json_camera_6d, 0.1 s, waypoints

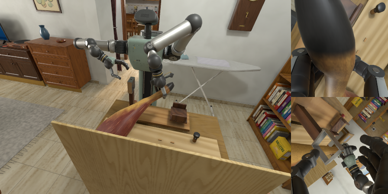R -162 -177 960, 79 59 16, 56 -81 17, 76, tips 0 -48 145, 23 46 146, 0 46 147, -23 46 147. L 115 -6 853, 28 81 52, 24 46 -85, 4, tips 0 13 142, 23 -16 146, 0 -9 143, -23 -14 144. Base. Camera 746, 4 -81 -59
{"right": {"position": [-0.162, -0.177, 0.960], "rotation": [-0.230, 0.046, 0.972, 0.563, -0.808, 0.171], "gripper": 0.076, "thumb": [0.000, -0.048, 0.145], "index": [0.023, 0.046, 0.146], "middle": [0.000, 0.046, 0.147], "ring": [-0.023, 0.046, 0.147]}, "left": {"position": [0.115, -0.006, 0.853], "rotation": [0.930, -0.363, 0.060, 0.236, 0.462, -0.855], "gripper": 0.004, "thumb": [0.000, 0.013, 0.142], "index": [0.023, -0.016, 0.146], "middle": [0.000, -0.009, 0.143], "ring": [-0.023, -0.014, 0.144]}, "base": [0.000, 0.000, 0.000]}

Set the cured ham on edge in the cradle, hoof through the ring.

{"right": {"position": [-0.140, -0.183, 0.940], "rotation": [-0.330, 0.145, 0.933, 0.545, -0.778, 0.313], "gripper": 0.077, "thumb": [0.000, -0.048, 0.145], "index": [0.023, 0.046, 0.146], "middle": [0.000, 0.046, 0.147], "ring": [-0.023, 0.046, 0.147]}, "left": {"position": [0.133, -0.016, 0.858], "rotation": [0.936, -0.349, 0.047, 0.221, 0.478, -0.850], "gripper": 0.000, "thumb": [0.000, -0.004, 0.134], "index": [0.023, -0.003, 0.142], "middle": [0.000, -0.006, 0.141], "ring": [-0.023, -0.007, 0.141]}, "base": [0.000, 0.000, 0.001]}
